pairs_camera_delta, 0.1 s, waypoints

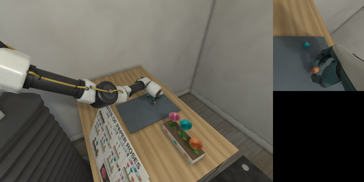R 129 74 935, 5 77 64, 34 -61 71, 26, tips 15 26 125, 24 67 125, 6 67 126, -10 40 66, -22 39 59. Base. Camera 697, -5 -77 -63

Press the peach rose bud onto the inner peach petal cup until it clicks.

position x=+0 y=+0 z=+0 rotation rx=-0.2 ry=+0.1 rz=+0.1 thumb thumb_x=+0 thumb_y=+0 thumb_z=+0 index index_x=+0 index_y=+0 index_z=+0 middle middle_x=+0 middle_y=+0 middle_z=+0 ring ring_x=+0 ring_y=-1 ring_z=-1 little little_x=+1 little_y=+0 little_z=+0 | base forward=+0 left=+0 turn_left=-0.1
